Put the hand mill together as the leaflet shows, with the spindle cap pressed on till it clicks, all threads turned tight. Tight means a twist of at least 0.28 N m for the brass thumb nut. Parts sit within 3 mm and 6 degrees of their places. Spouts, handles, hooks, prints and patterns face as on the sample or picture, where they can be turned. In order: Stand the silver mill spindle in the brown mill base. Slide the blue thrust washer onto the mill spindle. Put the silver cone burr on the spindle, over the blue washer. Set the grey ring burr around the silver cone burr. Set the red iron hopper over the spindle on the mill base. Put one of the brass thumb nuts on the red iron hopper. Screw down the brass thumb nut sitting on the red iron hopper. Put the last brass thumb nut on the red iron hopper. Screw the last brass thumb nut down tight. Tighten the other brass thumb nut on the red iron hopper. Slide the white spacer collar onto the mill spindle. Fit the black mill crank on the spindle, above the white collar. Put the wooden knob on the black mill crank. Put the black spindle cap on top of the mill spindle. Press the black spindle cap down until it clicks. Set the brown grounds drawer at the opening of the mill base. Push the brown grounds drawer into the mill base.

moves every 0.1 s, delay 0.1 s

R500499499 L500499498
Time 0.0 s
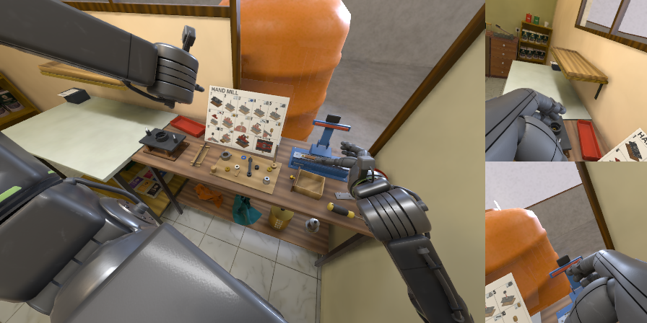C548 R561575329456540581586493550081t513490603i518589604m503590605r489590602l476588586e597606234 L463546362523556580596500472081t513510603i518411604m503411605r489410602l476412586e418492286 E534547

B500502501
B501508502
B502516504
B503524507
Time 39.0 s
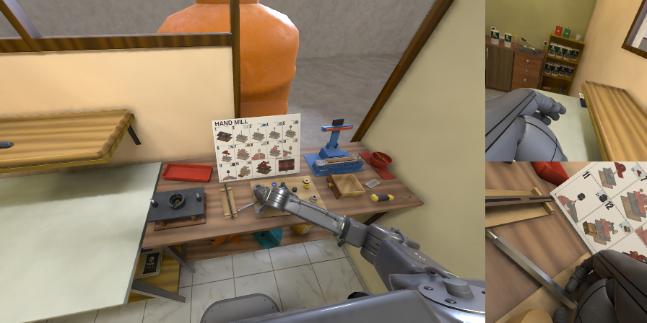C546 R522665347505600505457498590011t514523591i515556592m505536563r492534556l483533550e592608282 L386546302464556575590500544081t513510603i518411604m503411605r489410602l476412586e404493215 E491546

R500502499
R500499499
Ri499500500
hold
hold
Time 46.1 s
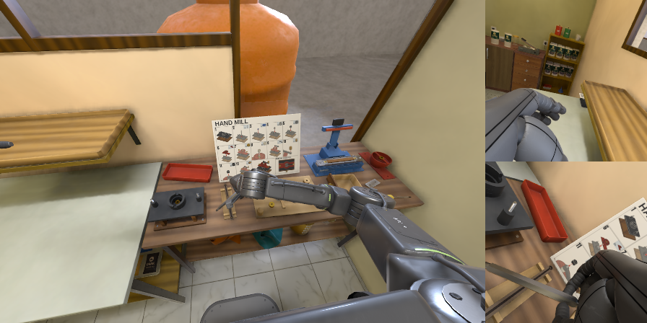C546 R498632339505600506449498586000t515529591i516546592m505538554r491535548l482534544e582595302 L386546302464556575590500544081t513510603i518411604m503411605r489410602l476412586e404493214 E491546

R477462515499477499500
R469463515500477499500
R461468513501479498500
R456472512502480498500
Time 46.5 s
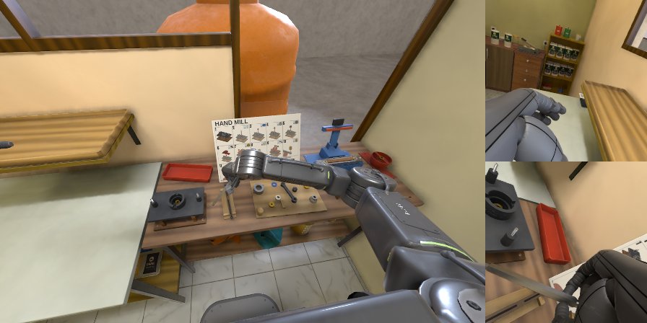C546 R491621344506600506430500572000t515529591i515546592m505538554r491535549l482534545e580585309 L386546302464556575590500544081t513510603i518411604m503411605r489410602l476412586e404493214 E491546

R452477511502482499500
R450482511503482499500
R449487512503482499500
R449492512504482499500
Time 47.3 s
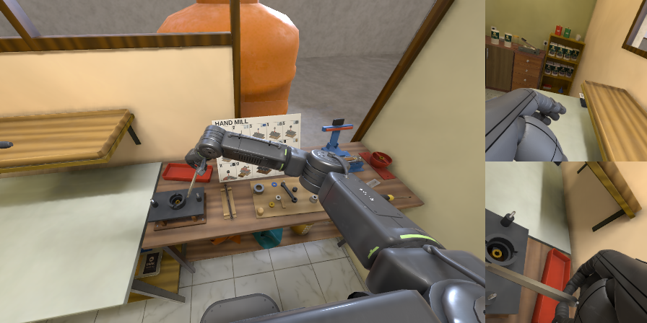C546 R460614352506599515408499539000t515529591i515546592m505538554r491535549l482534545e553577317 L386546301464556575590500544081t513510603i518411604m503411605r489410602l476412586e404493214 E491546

R450509513505482500500
R453510513505483501500e447489492
R463515510504487501500e456490491
R475519507504491501500e467491493
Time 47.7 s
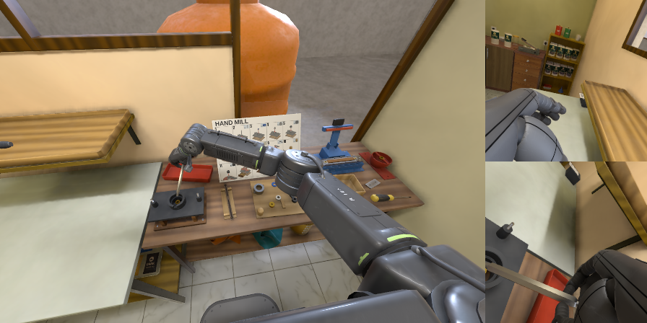C546 R443617357502598520402498519000t515529591i515546592m505538554r491535549l482534545e533574315 L386546301464556575590500544081t513510603i518411604m503411605r489410602l476412586e405493214 E491546

R488520503e481496495
R496516501e490499497
R500510500e494499499
hold
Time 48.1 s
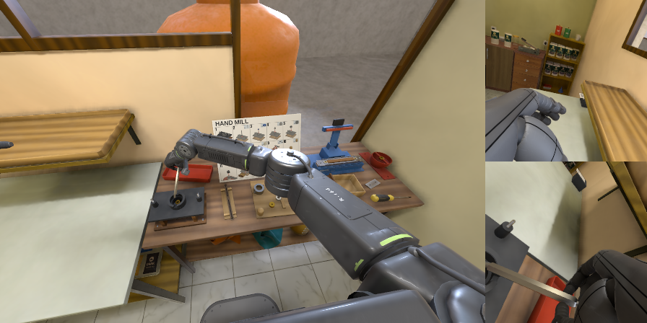C546 R440623358501597522401498515000t515529591i515546592m505538554r491535549l482534545e529573314 L386546301464556575590500544081t513510603i518411604m503411605r489410602l476412586e405493214 E491546

hold
hold
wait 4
R503498498
hold
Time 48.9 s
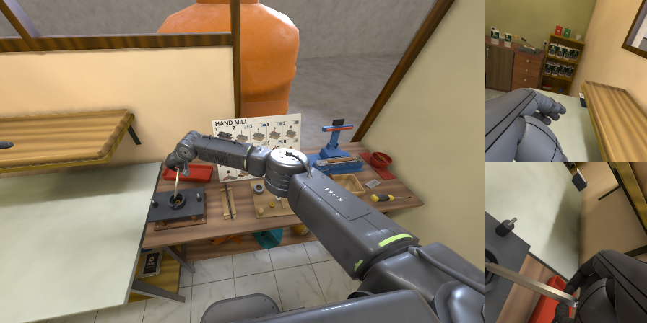C546 R439624358501597523401497515000t515529591i515546592m505538554r491535549l482534545e528573314 L386546301464556575590500544081t513510603i518411604m503411605r489410602l476412586e404493214 E491546

hold
hold
hold
R501499498501500499500
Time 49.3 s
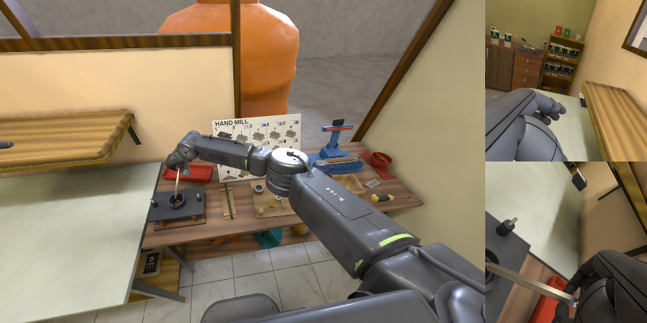C546 R440623358501597523401497515000t515529591i515546592m505538554r491535549l482534545e529573314 L386546301464556575590500544081t513510603i518411604m503411605r489410602l476412586e404493214 E491546

R501500496503500499500
R500500493507500498500
R500500491510500498500
R500502489514500497500
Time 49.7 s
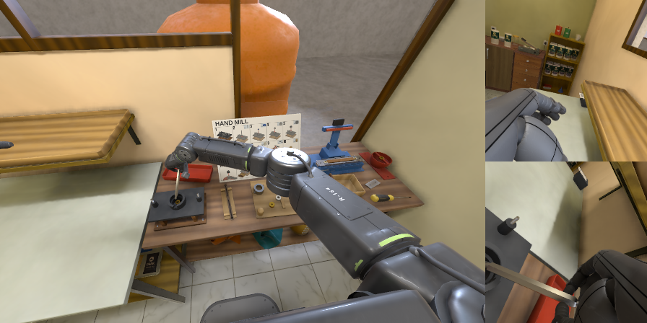C546 R440624358502596527401498515000t515529591i515546592m505538554r491535549l482534545e529573314 L386546301464556575590500544081t513510603i518411604m503411605r489410602l476412586e405493214 E491546

R500503488516500497500
R500504488514500497500
R499504490511500498500
R500502493
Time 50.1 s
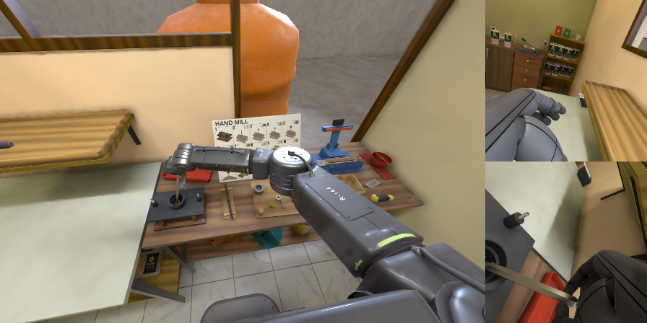C546 R439625355506591541401499515000t515529591i515546592m505538554r491535549l482534545e531573315 L386546301464556575590500544081t513510603i518411604m503411605r489410602l476412586e404493214 E491546

hold
hold
hold
hold
R501500497503501500500
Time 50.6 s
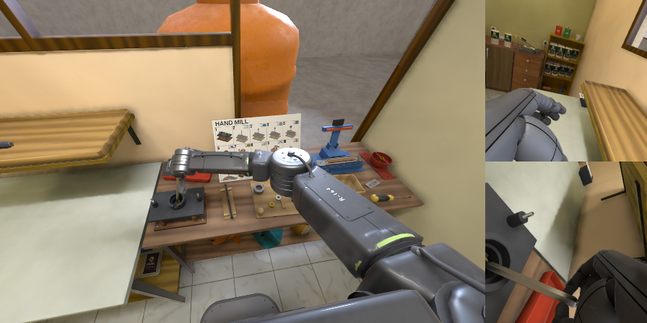C546 R439625354506589545401499515000t515529591i515546592m505538554r491535549l482534545e531573314 L386546301464556575590500544081t513510603i518411604m503411605r489410602l476412586e404493214 E491546

R500501494506501499500
R499500490510501499500
R499497488512500498500e499512496
R499495485515500497500e500514495
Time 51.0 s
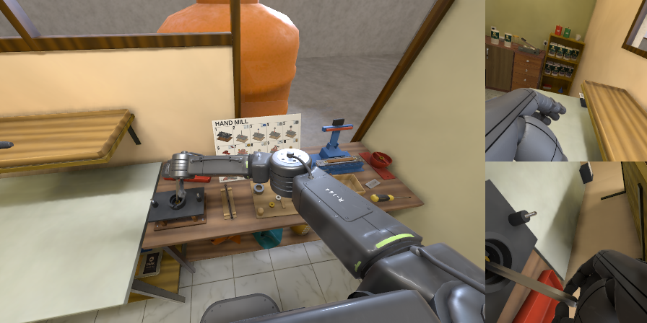C546 R439626353507586550401499516000t515529591i516546592m505538554r491535549l482534545e531574314 L386546301464556575590500544081t513510603i518411604m503411605r489410602l476412586e405493214 E491546

R499494483517500497500e498517494
R498493482519500497500i501495497m500500501e497517493
R498494481520500497500e496517492
R498495480520500497500e495519490
